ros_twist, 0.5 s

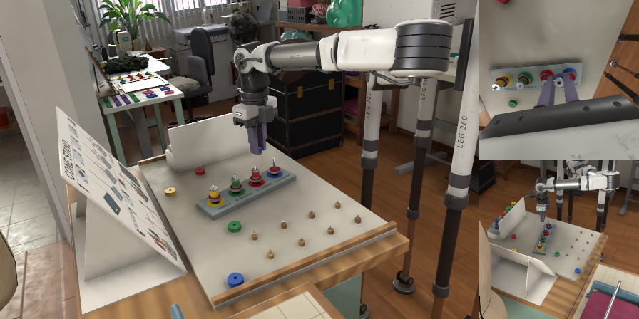R 596 -90 107, 1 -1 -100, -97 -26 -1, 18. Base. Camera 1040 666 501, -41 -80 -44, -86 50 -10

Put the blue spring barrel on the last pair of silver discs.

twist: {linear: {x: -0.049, y: 0.038, z: -0.012}, angular: {x: 0.00, y: 0.01, z: 0.01}}
gripper: {position: 0.000}
cmd_vel: {linear: {x: 0.000, y: 0.000}, angular: {z: 0.000}}
